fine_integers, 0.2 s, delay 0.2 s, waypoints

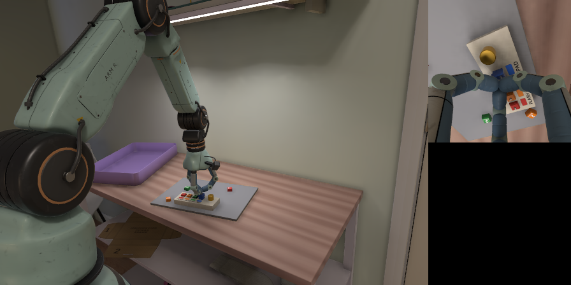R 455 113 51, 0 -1 -100, -75 66 -1, 2, tips 0 -10 133, 6 4 133, -9 5 133. Base. Camera -174 -452 476, 75 59 -29, 60 -80 -7
45490,11256,5091,12860,-28649,176,230,0,-973,13254,638,378,13321,-903,495,13270,0,0,0

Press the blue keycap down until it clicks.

45453,11161,4487,12862,-28650,175,0,0,-455,13143,3,-6,13101,-334,153,13075,-65,-2,0
